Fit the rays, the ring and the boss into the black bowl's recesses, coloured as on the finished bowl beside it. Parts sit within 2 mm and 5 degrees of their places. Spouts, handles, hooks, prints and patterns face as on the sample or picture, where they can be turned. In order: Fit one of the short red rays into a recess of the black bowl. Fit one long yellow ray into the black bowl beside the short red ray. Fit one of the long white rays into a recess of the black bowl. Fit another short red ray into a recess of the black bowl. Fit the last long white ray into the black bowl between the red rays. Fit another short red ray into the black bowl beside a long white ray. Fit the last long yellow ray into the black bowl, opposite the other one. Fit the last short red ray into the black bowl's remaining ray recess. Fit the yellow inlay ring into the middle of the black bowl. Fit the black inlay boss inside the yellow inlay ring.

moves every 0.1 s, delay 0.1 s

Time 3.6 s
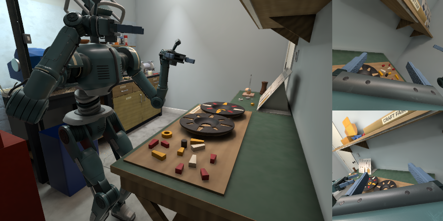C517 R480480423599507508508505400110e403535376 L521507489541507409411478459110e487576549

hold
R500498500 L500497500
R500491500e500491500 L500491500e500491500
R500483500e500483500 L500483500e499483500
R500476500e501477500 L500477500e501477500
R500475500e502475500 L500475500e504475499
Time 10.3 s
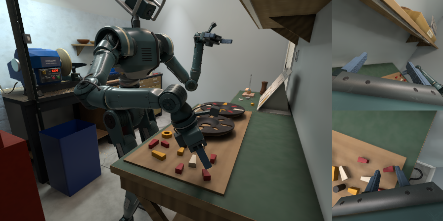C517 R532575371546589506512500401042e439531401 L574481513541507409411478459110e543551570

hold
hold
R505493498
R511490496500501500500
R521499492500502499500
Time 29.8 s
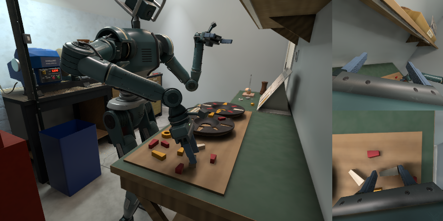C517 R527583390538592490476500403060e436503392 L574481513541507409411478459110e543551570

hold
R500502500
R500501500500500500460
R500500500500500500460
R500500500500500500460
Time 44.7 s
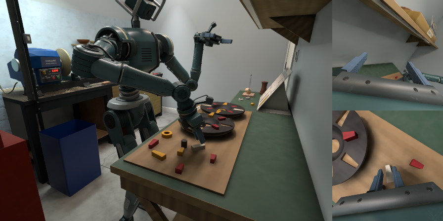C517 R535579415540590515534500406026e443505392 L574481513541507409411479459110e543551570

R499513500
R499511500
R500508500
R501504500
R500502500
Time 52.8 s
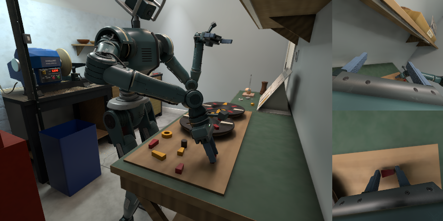C517 R544585394539591487466501406042e451510394 L574481513541507409411478459110e543551570

hold
R500500500500500500460
R500500500500500500460
R500500500500500500460
hold
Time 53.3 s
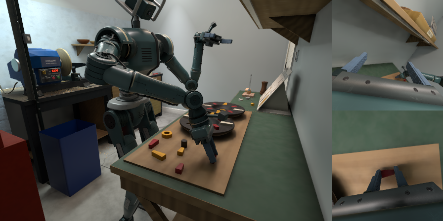C517 R544585394539591487466501406035e451510394 L574481513541507409411478459110e543551570

R500499500
R500493500e500494499
R500485501500501500500
R499477508500505500500
R497473517500510500500
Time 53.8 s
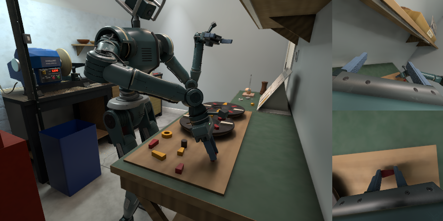C517 R544582394539591486466500406034e451508394 L574481513541507409411478459110e543551570

R495475528500514500500
R492481538501517500500
R492486544500518500500
R491490546500518501500
R491494547500518501500e524502505
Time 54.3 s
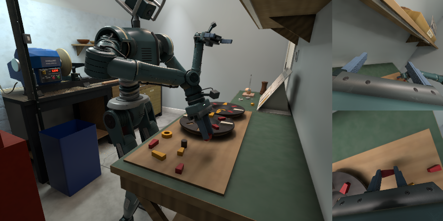C517 R540570410534591477443500418034e452506394 L574481513541507409411478459110e543551570

R491496546501518500500
R491496546501518500500
R490497546500518500500
R490499546500518500500
R491501546500519500500
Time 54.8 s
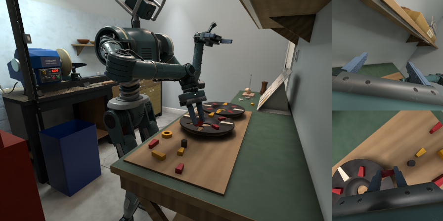C517 R534567434525591467419500441034e467509399 L574481513541507409411478459110e543551570

R491505544500518501500e537510523
R492509539500516501500e534503522
R495511526500511500500e523502516
R497512513500507500500
R498508504
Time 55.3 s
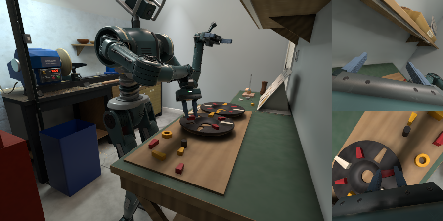C517 R530570455514591460406500467034e485514410 L574481513541507409411478459110e543551570

hold
hold
R500503499
R500506499501500500500
R500507499
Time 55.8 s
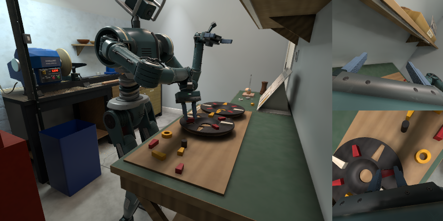C517 R529573456513591460405500469034e485515411 L574481513541507409411478459110e543551570

R500508500
R500512500
R500516500
R499515500
R499512499
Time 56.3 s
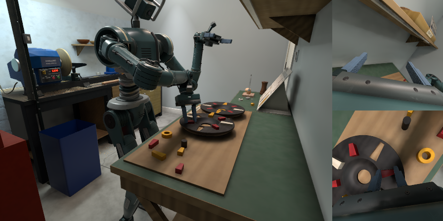C517 R529576456513591460405501469034e485517412 L574481513541507409411479459110e543551570

R499508499
R499503499
hold
R499502500
hold
hold
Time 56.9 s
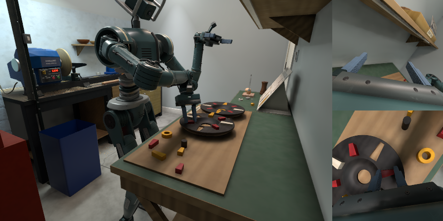C517 R529576456513591461405501469034e485517411 L574481513541507409411478459110e543551570

R500500500500500500500
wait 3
R500500500500500500510
R500500500500500500507
hold
hold
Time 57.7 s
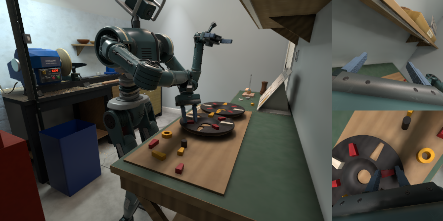C517 R529576456513591461405501469041e485517411 L574481513541507409411479459110e543551570

R500498500
R500491500
R499483503e503490498
R495476512e511479501
R492478523e520473508
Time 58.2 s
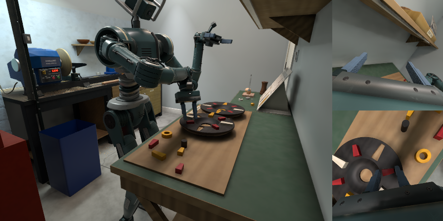C517 R529571457513591461405501469041e486515411 L574481513541507409411479459110e543551570

R487492533500499500500e524484517
R487505534e523494521
R491512523e516498516
R496514509e507500508
R499513502
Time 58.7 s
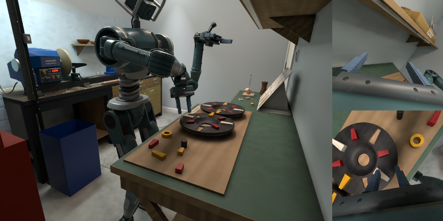C517 R523570470514591460405501468041e496508419 L574481513541507409411478459110e543551570

R500513500
R500515500
R499516500
R499516500
R499513500
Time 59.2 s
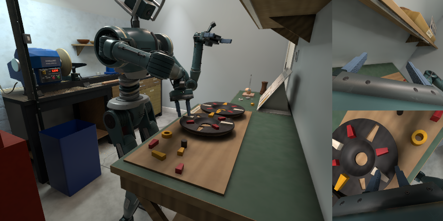C517 R523574470516590460405503469040e496509420 L573481513541507409411479459110e543551570

R499506500
R499501500
R500500500
hold
R500501500
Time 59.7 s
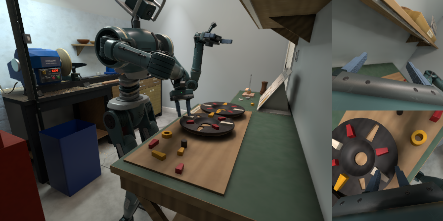C517 R523574470515591461405502469041e496509420 L574481513541507409411478459110e543552570

hold
R500500500500500501520
R500496500
R498491495500502500500
R493485483500506500500
R487485469501512500500
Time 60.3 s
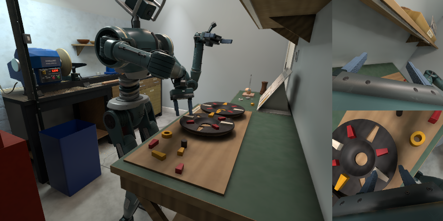C517 R523572470513591460405501470061e496509419 L574481513541507409411478459110e543551570

R482491457501516500500
R479498450501518500500e460493468
R478502449501518501500e456492469
R478504449500519501500
R478505449500519500500
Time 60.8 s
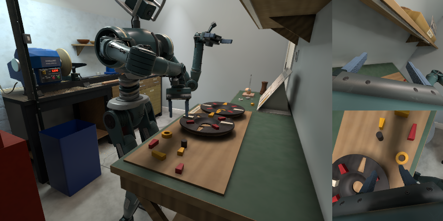C517 R514568447502592460400501497061e478504403 L574481513540507409411478459110e543551570

R478506449500519500500
R479507450500518500500
R479508450500518500500
R479508450501518500500
R479509452501518500500e464494495
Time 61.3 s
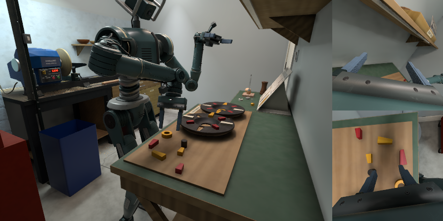C517 R503572420488592463405500532061e453503393 L574481513540507409411478459110e543551570

R480511454500517500500e470494497
R484512461500515500500
R489512475500510500500
R494510487500505500500
R498505495
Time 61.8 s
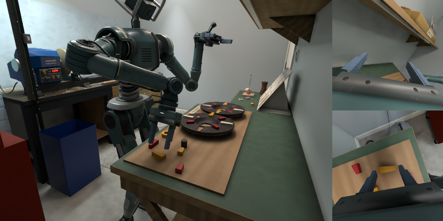C517 R494578398478593469418500557061e439502392 L574481513541507409411479459110e543551570

hold
hold
R500506500
R500512500499501500500
R500513500
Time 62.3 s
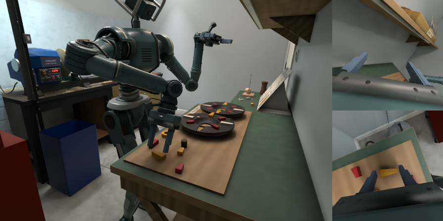C517 R494580397478592469419500558061e438502392 L574481513541507409411479459110e543551570

R500511500
R500508500
R500504500
hold
hold
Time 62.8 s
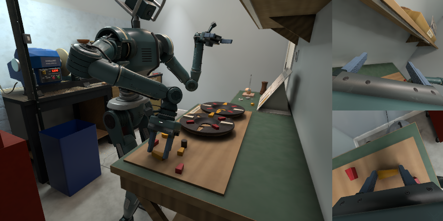C517 R494585397477592469419500559061e440504392 L574481513541507409411479459110e543551570

R500500500500500500460
R500500500500500500460
R500500500500500500460
R500500500500500500490
R500497500500500500490
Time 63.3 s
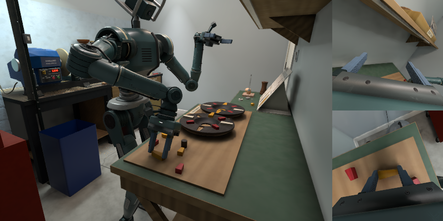C517 R494585397477592469419500559053e440504392 L574481513541507409411478459110e543551570

R500490500500500500490
R502483502500497500500
R505478505500491500500
R509478508500485500500
R513482512500482500500
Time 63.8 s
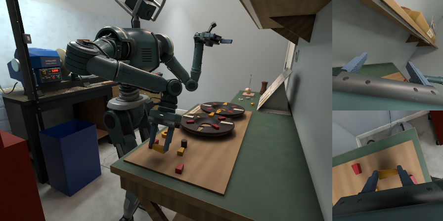C517 R495577398480592467414500551053e439502392 L574481513541507409411479459110e543551570

R517487516501481500500
R519490517500481500500
R519492517500481500500e515494500
R519493518500481500500e514496500
R519494518500481500500e515498501
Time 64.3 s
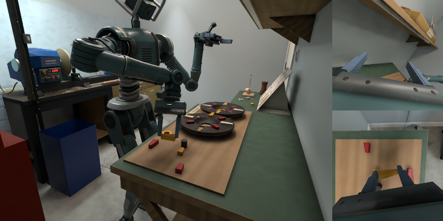C517 R504571407493592462402500518053e443500392 L574481513541507409411478459110e543551570

R519496518500481500500
R520496518500481499500
R520497519501481499500
R519497518501481500500
R520497518500481500500
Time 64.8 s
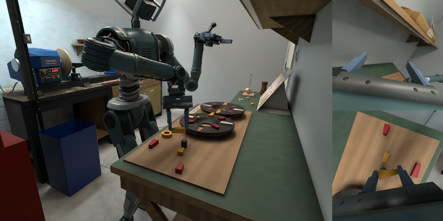C517 R514569417507593463401500483053e451500393 L574481513541507409411478459110e543551570

R520498518500481500500
R519499519500481500500
R519499518500481499500
R519499518500481499500e513496503
R520499518500481500500
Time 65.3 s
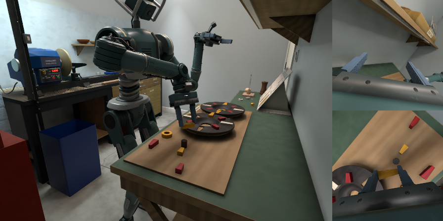C517 R524568427520592467414501449053e459500394 L574481513541507409411479459110e543551570

R520499518500481500500
R519501518500481500500
R519502518500481499500
R519504518500481500500
R517507516500482500500
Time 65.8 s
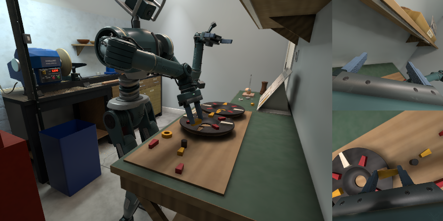C517 R535568437530592476437500423053e466499397 L574481513541507409411479459110e543551570

R513510513500485500500
R508511508500490499500
R504508503501494499500
R501504501
hold
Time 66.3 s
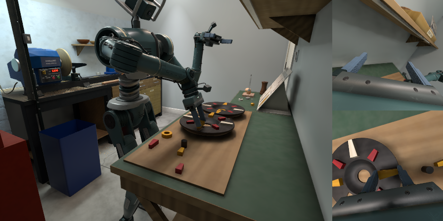C517 R540573442535592483454501411053e470501398 L574481513541507409411478459110e543551570

hold
hold
R500503499499500501500
R500505498498500502500
R500506499e505498502
R500507500
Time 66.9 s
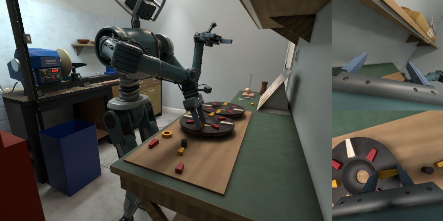C517 R540574442533593482454499411053e471502399 L574481513541507409411478459110e543551570

R500512500
R500516500
R499515500
hold
R499508500
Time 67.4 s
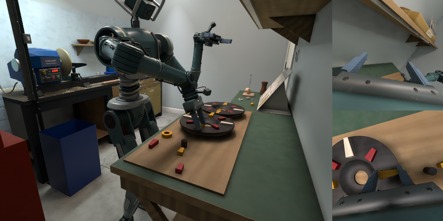C517 R540576442535592482454499411053e471502399 L573481513541507409411479459110e543551570

R499504500
R499503500
hold
hold
R500500500500500500500
hold
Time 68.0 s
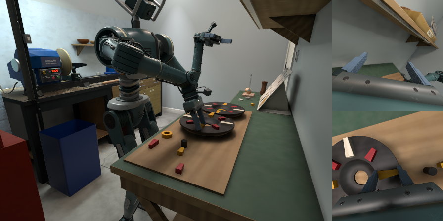C517 R540576442534592482454500411053e471503399 L574481513541507409411479459110e543551570

hold
hold
R500500500500500500510
R500500500500500500507
hold
hold
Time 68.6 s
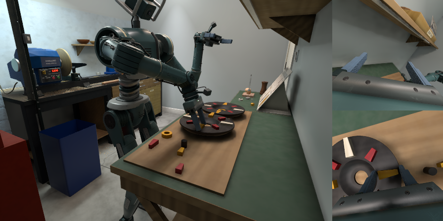C517 R540576442534592482454500411060e471503399 L574481513541507409411479459110e543551570

R500498500
R500492500500500501500
R499483497
R496474492
R492472483500499500500
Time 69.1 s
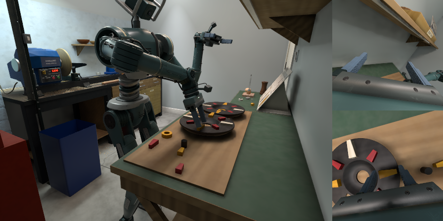C517 R539571441533592482454499411060e471501399 L574481513541507409411478459110e543551570

R487479468
R482490457500499500482
R480500453500499499500e453496489
R480505453500499499500e457496493
R480508453499499499500
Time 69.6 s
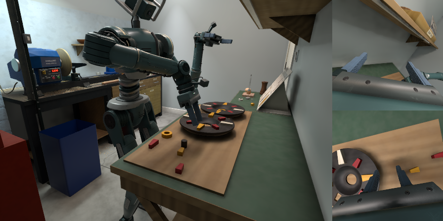C517 R532565421534592483456500410042e452496393 L574481513540507409411478459110e543551570

R481509453499498499500
R480512453
R480512453
R480513454499499499500
R481514456
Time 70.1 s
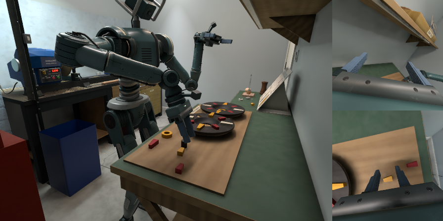C517 R522570396536592483458500409042e433496392 L574481513541507409411478459110e543551570

R482516459499499500500
R486516466500499500500
R491514479
R496511490
hold
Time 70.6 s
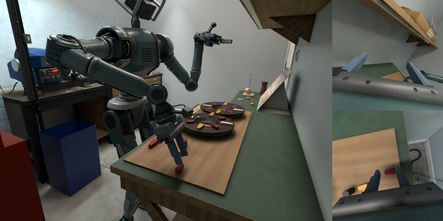C517 R515578379537591484460500409042e425498393 L574481513541507409411479459110e543551570

R500501499499500500500
hold
hold
R500506500
R500511500500499500500
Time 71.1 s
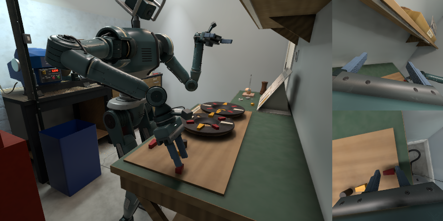C517 R515579378537591483460499409042e425498393 L574481513541507409411479459110e543551570

R500513500e505500499
R500511501
R500507500
R499505500
hold
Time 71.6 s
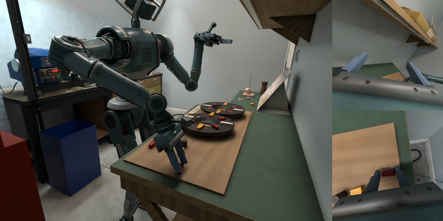C517 R515585379537591483460499408042e427499392 L574481513541507409411479459110e543551570

hold
R501500500500500500460
R500500500500500500460
R500500500500500500464
hold
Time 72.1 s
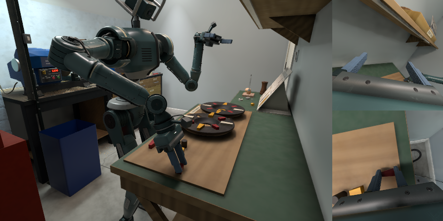C517 R515585379537591483460499408034e428499392 L574481513541507409411478459110e543551570

R500499500
R500493500
R501486502
R503478510500498500500
R507474522501495500500
R511477535501492500500
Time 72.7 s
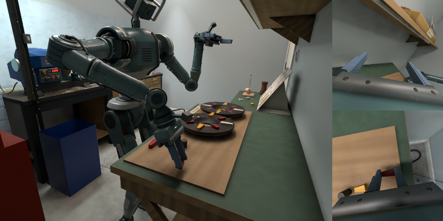C517 R515580380537591484461499408034e426498393 L574481513541507409411478459110e543551570

R514484546500490500500
R516489550500490500500e513496497
R516491552500490500500
R516493551500490500500
R516495552501490500500
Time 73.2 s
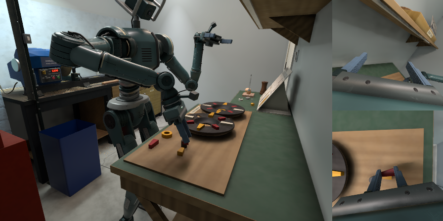C517 R522571404540591490477499403034e430496392 L574481513541507409411478459110e543551570

R516496552501490500500
R515497552501490500500e533499500
R516497552501490500500
R516497551500490500500
R515498552500490500500
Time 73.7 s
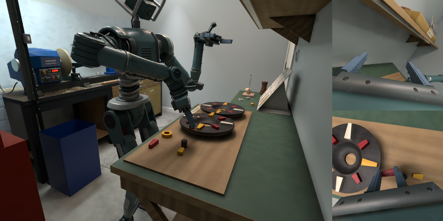C517 R529568432541591498496500400034e447496392 L574481513541507409411479459110e543551570

R515498552500490499500e541504509
R516498552501490499500e544501513
R516500552501490500500
R516501552500490500500
R515502551500491500500
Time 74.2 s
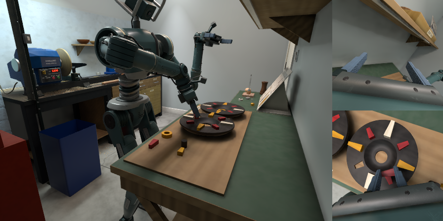C517 R537568460541591506515500401034e470498398 L574481513541507409411479459110e543551570

R514505548501491500500e539507525
R513508543501491500500e534507525
R509510529500494499500e522508518
R504511516500497499500
R501507506
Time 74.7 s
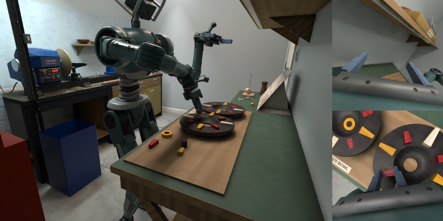C517 R543571483540591512529500404034e488503410 L574481513541507409411478459110e543551570

R501503501500499500500
hold
hold
R500502499
R501505499500500501500
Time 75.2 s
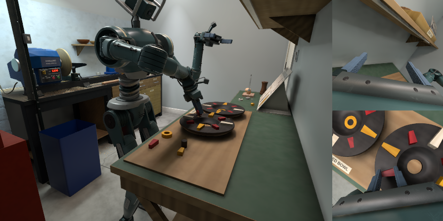C517 R544573485540591513531500405034e489504411 L574481513541507409411478459110e543551570

R500507499
R500508500
R500512499
R500516499
R500516499
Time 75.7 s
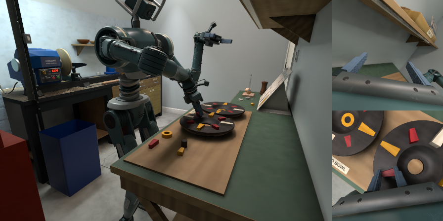C517 R544576484539591513531500405034e489506412 L574481513541507409411479459110e543551570

R500512499
R500508499
R500504499
R500503499
hold
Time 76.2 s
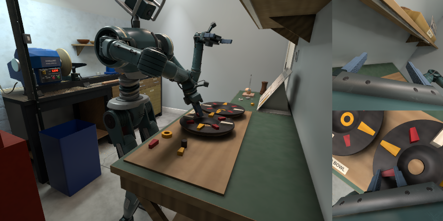C517 R544576484540591513531500405034e489507412 L574481513541507409411479459110e543552570

hold
R500500500500500500500
hold
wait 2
R500500500500500500510
R500500500500500500507
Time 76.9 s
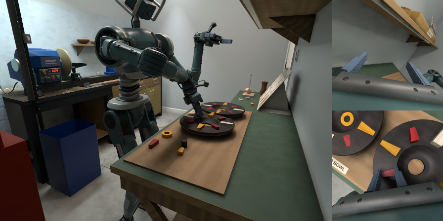C517 R544576484540591513531500405034e489507412 L574481513541507409411478459110e543551570

hold
hold
R500498500
R500492500500501501500
R497485496500500501500
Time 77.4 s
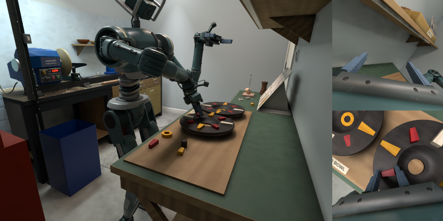C517 R544576484539591513531500405041e489506412 L574481513541507409411479459110e543551570

R490481489500497501500
R480483481500495501500
R471491473500494501500
R466498468500493501514e457489473
R464503466500492501500
